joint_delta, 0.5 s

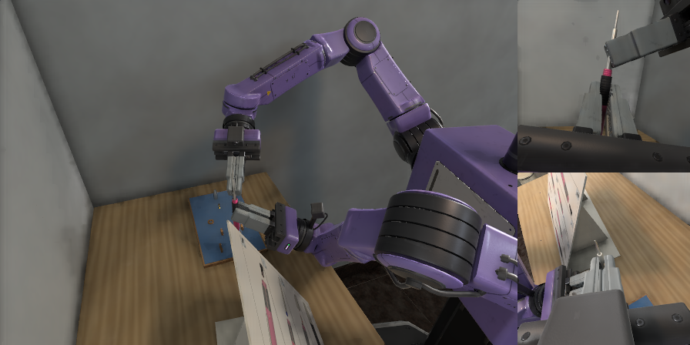R joints 152 35 23 99 39 -59 -76, 533 -105 227, 13 85 -51, 99 -15 0, 4. L joints 117 -13 47 103 -126 -134 8, 527 -95 172, 90 -14 42, -15 -99 0, 12. Torso joints 590. Base. Camera 536 384 585, -9 -83 -55, -99 11 -1

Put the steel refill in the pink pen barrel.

R500500499501499500500511 L500500500500500500500488 B500500500
